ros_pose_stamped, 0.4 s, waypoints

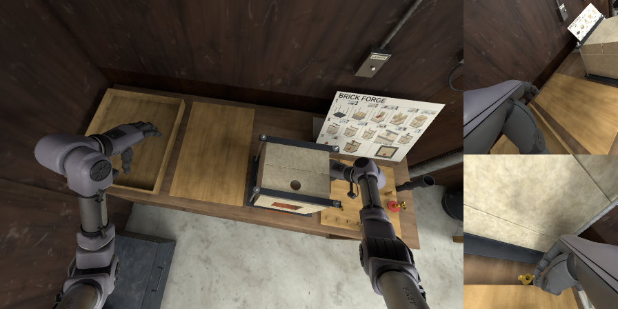R 462 -411 32, 2 3 -100, 61 79 4, 0, tips 14 38 124, 21 50 126, 5 44 66, -12 41 58, -27 38 53. L 451 271 361, 0 0 -100, -86 50 0, 96, tips 15 25 117, 27 -118 116, 5 -119 117, -17 -119 114, -42 -113 95. Base. Head 0 68. Camera 216 0 934, 37 0 -93, 0 -100 0
right_pose: {position: {x: 0.4623, y: -0.4105, z: 0.0324}, orientation: {x: 0.324, y: 0.946, z: 0.017, w: 0.005}}
right_gripper: {position: 0.0000}
right_thumb: {thumb_x: 0.0139, thumb_y: 0.0382, thumb_z: 0.1243}
right_index: {index_x: 0.0207, index_y: 0.0503, index_z: 0.1255}
right_middle: {middle_x: 0.0050, middle_y: 0.0436, middle_z: 0.0656}
right_ring: {ring_x: -0.0115, ring_y: 0.0409, ring_z: 0.0582}
right_little: {little_x: -0.0273, little_y: 0.0382, little_z: 0.0534}
left_pose: {position: {x: 0.4506, y: 0.2706, z: 0.3611}, orientation: {x: -0.499, y: 0.867, z: 0.001, w: 0.002}}
left_gripper: {position: 0.0960}
left_thumb: {thumb_x: 0.0150, thumb_y: 0.0254, thumb_z: 0.1169}
left_index: {index_x: 0.0274, index_y: -0.1182, index_z: 0.1163}
left_middle: {middle_x: 0.0050, middle_y: -0.1191, middle_z: 0.1170}
left_ring: {ring_x: -0.0175, ring_y: -0.1195, ring_z: 0.1138}
left_little: {little_x: -0.0421, little_y: -0.1128, little_z: 0.0954}
base: {forward: 0.0000, left: 0.0000, turn_left: 0.000}
head: {pan: -0.001, tilt: 1.195}

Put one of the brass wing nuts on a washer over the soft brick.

right_pose: {position: {x: 0.4617, y: -0.4117, z: 0.0512}, orientation: {x: 0.324, y: 0.946, z: 0.018, w: 0.006}}
right_thumb: {thumb_x: 0.0174, thumb_y: 0.0504, thumb_z: 0.1197}
right_index: {index_x: 0.0198, index_y: 0.0388, index_z: 0.1208}
right_middle: {middle_x: 0.0050, middle_y: 0.0446, middle_z: 0.0627}
right_ring: {ring_x: -0.0116, ring_y: 0.0425, ring_z: 0.0559}
right_little: {little_x: -0.0274, little_y: 0.0398, little_z: 0.0512}
left_pose: {position: {x: 0.4504, y: 0.2703, z: 0.3608}, orientation: {x: -0.499, y: 0.867, z: 0.001, w: 0.002}}
left_thumb: {thumb_x: 0.0149, thumb_y: 0.0250, thumb_z: 0.1173}
left_index: {index_x: 0.0276, index_y: -0.1190, index_z: 0.1155}
left_middle: {middle_x: 0.0050, middle_y: -0.1198, middle_z: 0.1177}
left_ring: {ring_x: -0.0174, ring_y: -0.1195, ring_z: 0.1138}
left_little: {little_x: -0.0421, little_y: -0.1144, little_z: 0.0940}
base: {forward: 0.0000, left: -0.0001, turn_left: 0.000}
